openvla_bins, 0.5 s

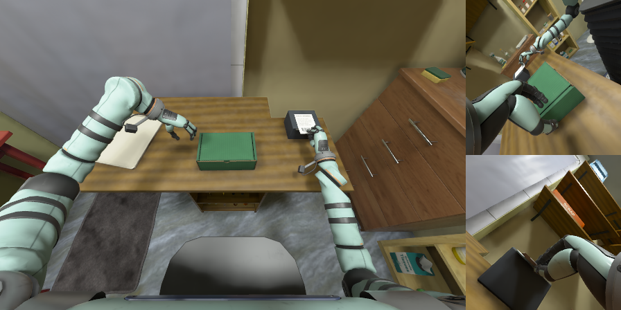R 308 -91 621, 0 -47 88, 0 -88 -47, 0, tips 13 34 104, 18 43 106, 4 44 105. L -171 -63 546, 4 53 85, -100 6 1, 36, tips 13 -15 104, 18 -64 105, 4 -63 105. Base. Head 0 48. Camera 1317, 0 -54 -84

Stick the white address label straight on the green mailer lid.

129 132 98 118 114 102 0 128 128 128 128 128 128 128 128 128 128 128 128 128 128 128 114 128 128 128 128 128 128 128 128 128 128 128 128 128 128
